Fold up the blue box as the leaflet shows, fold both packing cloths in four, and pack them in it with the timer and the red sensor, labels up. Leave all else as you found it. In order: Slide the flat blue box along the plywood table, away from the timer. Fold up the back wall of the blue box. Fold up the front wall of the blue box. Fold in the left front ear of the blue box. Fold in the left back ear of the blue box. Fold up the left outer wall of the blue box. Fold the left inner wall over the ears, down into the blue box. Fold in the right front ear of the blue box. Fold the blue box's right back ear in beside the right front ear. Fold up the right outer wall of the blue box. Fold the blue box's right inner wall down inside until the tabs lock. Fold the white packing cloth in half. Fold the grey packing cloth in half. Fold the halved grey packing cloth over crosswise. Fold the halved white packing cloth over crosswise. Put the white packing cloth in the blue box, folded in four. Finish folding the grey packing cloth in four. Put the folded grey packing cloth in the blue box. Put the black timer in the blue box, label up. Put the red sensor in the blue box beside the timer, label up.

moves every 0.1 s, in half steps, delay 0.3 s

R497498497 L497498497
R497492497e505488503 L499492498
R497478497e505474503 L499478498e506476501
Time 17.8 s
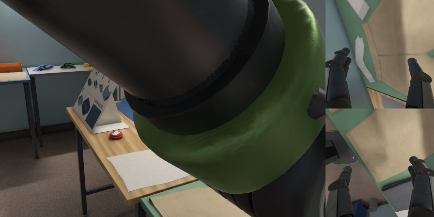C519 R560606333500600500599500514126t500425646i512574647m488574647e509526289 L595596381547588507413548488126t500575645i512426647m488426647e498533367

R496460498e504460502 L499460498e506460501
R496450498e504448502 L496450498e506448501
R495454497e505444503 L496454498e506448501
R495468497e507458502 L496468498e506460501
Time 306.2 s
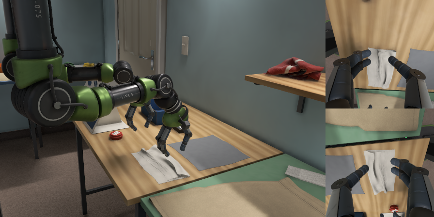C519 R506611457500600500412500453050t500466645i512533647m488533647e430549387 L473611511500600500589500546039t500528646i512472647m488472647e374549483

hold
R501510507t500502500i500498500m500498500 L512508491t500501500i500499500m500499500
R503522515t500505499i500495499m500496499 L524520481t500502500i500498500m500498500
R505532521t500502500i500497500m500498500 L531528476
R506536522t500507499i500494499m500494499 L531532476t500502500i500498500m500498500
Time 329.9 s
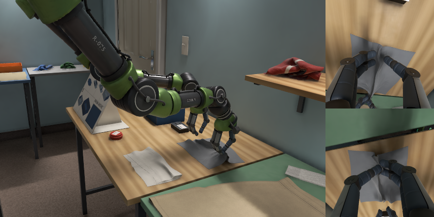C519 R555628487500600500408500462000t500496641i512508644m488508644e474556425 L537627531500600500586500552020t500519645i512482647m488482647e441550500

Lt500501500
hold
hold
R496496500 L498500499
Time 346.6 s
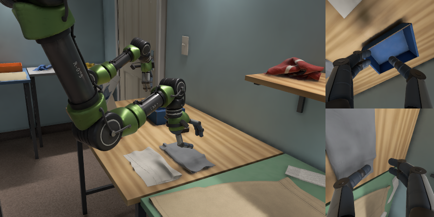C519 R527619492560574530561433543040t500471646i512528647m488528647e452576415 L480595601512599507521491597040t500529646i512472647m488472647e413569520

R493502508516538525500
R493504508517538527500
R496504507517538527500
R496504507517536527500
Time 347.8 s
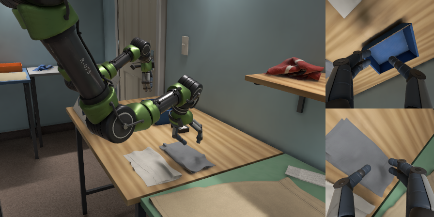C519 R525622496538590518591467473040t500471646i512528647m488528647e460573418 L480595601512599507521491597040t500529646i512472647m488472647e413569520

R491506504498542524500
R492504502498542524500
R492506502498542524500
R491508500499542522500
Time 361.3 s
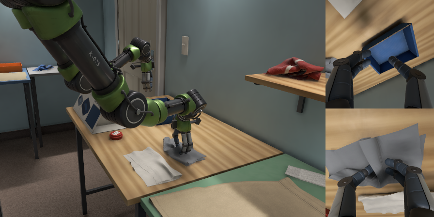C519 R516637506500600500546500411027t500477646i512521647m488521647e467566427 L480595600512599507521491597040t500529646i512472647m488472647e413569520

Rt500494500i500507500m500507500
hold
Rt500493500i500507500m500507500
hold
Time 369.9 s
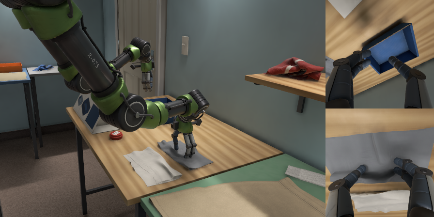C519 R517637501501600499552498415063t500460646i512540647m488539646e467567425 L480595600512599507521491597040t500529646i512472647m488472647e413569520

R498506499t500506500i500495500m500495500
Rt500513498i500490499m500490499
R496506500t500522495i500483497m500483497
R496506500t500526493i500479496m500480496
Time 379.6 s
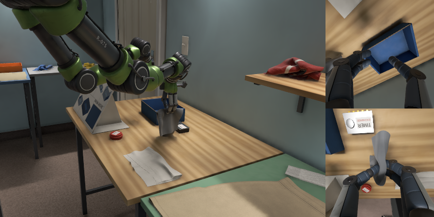C519 R504608540498600504546505411000t500493642i512509645m488510645e468551447 L480595600512599507521491597040t500529646i512472647m488472647e413569520

R514526469509500505500
R514524469510500503500
R513526468509500505500
R512526470511500506500
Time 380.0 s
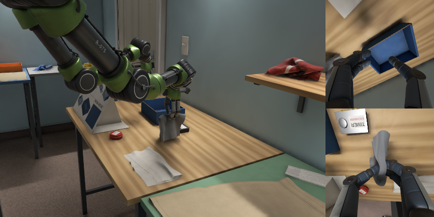C519 R507613535495599510546511412000t500493642i512509645m488510645e469555442 L480595600512599506521491597040t500529646i512472647m488472647e413569520

R514526469511502506500
R514526469512500504500
R514526469512500504500
R513526468511500506500
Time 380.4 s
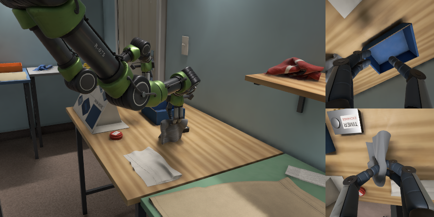C519 R509617531492599515546517413000t500493642i512509645m488510645e469559437 L480595600512599506521491597040t500529646i512472647m488472647e413569520

R513526468511500506500
R513526468511500506500
R514526469511500506500
R514526469511500506500
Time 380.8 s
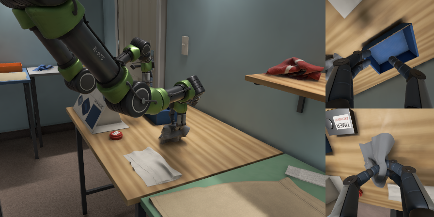C519 R511622526489597521545524414000t500493642i512509645m488510645e470562432 L480595600512599506521491597040t500529646i512472647m488472647e413569520

R514526469511500506500
R514526469512500507500
R514524469512500507500
R513524468512500507500
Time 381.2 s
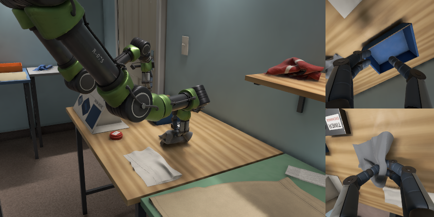C519 R514627521486595527544530415000t500493642i512509645m488510645e471563429 L480595600512599507521491597040t500529646i512472647m488472647e413569520

R513524468513500505500
R513524468511500506500
R510516478509500505500
R505508487
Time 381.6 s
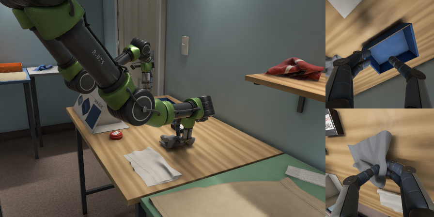C519 R516631517482593533543538418000t500493642i512509645m488510645e472564425 L480595600512599507521491597040t500529646i512472647m488472647e413569520

hold
hold
hold
Rt500515493i500486494m500485494
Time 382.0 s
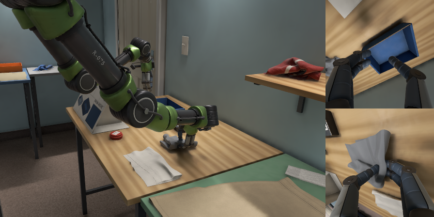C519 R518634513480590538542543420000t500493642i512509645m488510645e474564424 L480595600512599507521491597040t500529646i512472647m488472647e413569520

Rt500513494i500488495m500487495
Rt500512494m500488495
R499498497498500499500t500508497i500492497m500492497
R499496497496500498500t500498501i500501500m500500499
R499496497493500496500t500490503i500507501m500507501
R500496496491500495500t500490503i500507501
R499496493488500493500t500488502i500509501m500509501
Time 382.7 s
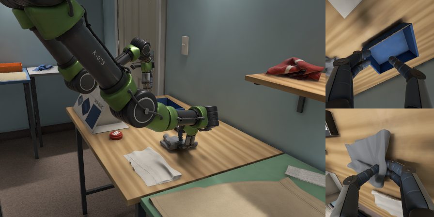C519 R518634513480591537542542419001t500492643i512510646m488510646e474564424 L480595600512599507521491597040t500529646i512472647m488472647e413569520

R503494490486502492500t500495500i500505500m500505500
R505492487484502491500t500495500i500505500m500505500
R507492483484500491500t500497500i500504500m500504500
R506490481484500491500t500496500i500504500m500504500
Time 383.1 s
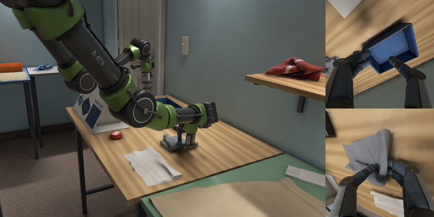C519 R518634513484594531543535417021t500480645i512518647m488518646e473565425 L480595600512599507521491597040t500529646i512472647m488472647e413569520

R507488479484500491500t500496500i500504500m500504500
R506482481484500491500
R507474483484500491500t500497500i500503500m500503500
R504460488482500490500
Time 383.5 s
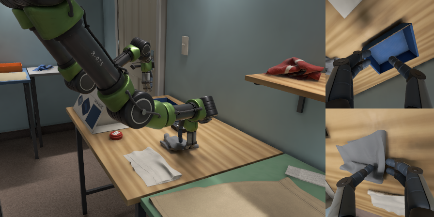C519 R520632510488597522544525414030t500476645i512523647m488523646e471565424 L480595600512599507521491597040t500529646i512472647m488472647e413569520

R502448492479500489500t500497500i500503500m500503500
R500434496475500487500
R497428496475500487500t500496500i500504500m500504500
R484436484482500490500
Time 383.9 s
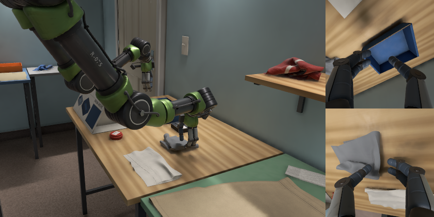C519 R521627507494599512545513412036t500473645i512526647m488526646e470566425 L480595600512599507521491597040t500529646i512472647m488472647e413569520

R470452468t500496500i500504500m500504500
R459466455t500496500i500504500m500504500
R458470452
R469478465
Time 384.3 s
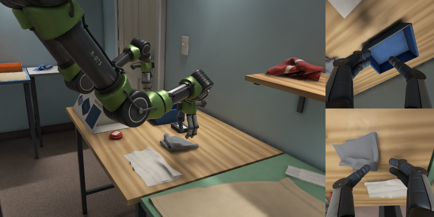C519 R519616505500600501546501411044t500469645i512530647m488530647e468567426 L480595601512599506521491597040t500529646i512472647m488472647e413569520

R483488482
hold
hold
hold
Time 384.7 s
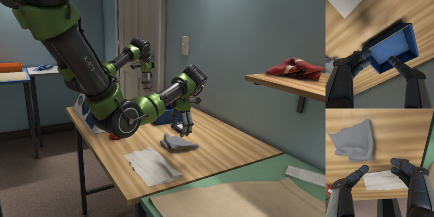C519 R513612499500600501546501411050t500466645i512533647m488533646e463571421 L480594600512599507521491597040t500529646i512472647m488472647e413569520

hold
R487500486 L505500469497506501500
R475502475i500501500m500501500 L513504439496512500500i500499500
R464506465498500499500 L518506416496516500500
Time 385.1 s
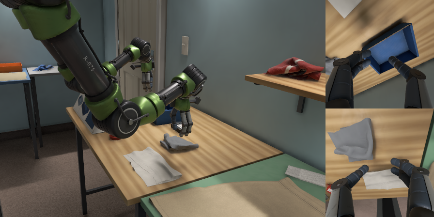C519 R513612499500600501546501411050t500466645i512533647m488533646e463571421 L480595600512599507521491597040t500529646i512472647m488472647e413569520

R463508464t500499500 L516508411496518500500
R464510465i500501500m500501500 L515510410495518502500
R465512468t500499500 L514514412493518501500t500501500m500499500
R466514470 L511516413493518501500
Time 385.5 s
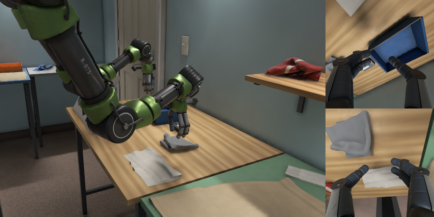C519 R509613495500600500546500411051t500466645i512533647m488533646e458574417 L483596589513599503529493595040t500529646i512472647m488472647e411572515

R468516471t500499500i500501500m500501500 L508516413493518501500
R468518471 L507516415493518501500
R470518472t500499500i500501500m500501500 L505516414493518501500i500499500m500499500
R470520475 L505518416492518498500
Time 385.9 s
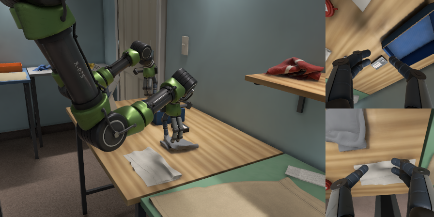C519 R502616489500600500546500411052t500465645i512534647m488534646e453577412 L485599573512599498540497592041t500530646i512472647m488471647e408575508

R472522476t500499500i500501500m500501500 L502520417492518498500t500501500
R473522479 L499522418490518497500
R473522479 L496524418488516496500i500499500
R474522481498500499500 L493526417489516494500
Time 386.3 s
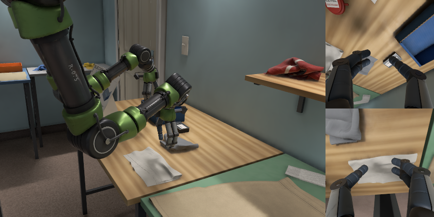C519 R498620485500600500546500411054t500464645i512535647m488535646e449579407 L486602559512599492550501587042t500530646i512471647m488471647e404578502

R474524481 L490528417488514493500t500501500m500499500
R476528482 L487530418489514494500
R477532483 L487534420487514495500i500499500
R478534486 L485534419488516496500
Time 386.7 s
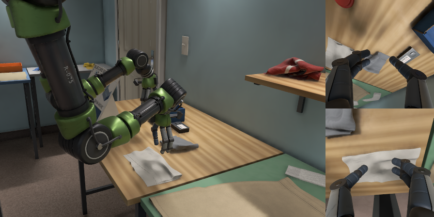C519 R494623483501600499546499411054t500464645i512535647m488535646e445581403 L485606546514598486557504582043t500531646i512470647m488471647e398580497

R478536486 L485536419487516495500
R480540487 L484538421488516493500
R482538488498500499500 L483540422488514493500t500501500m500499500
R488528493 L483540422489514494500
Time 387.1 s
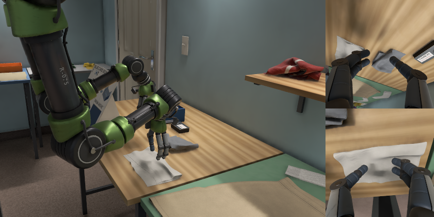C519 R490629480501600499546499411054t500464645i512535647m488535646e442581400 L483612532515596478564508577044t500531646i512470647m488470647e391582491

R493514496 L483542422490514493500
L483542422491512491500
L479546421492510489500
L482550424494508490500
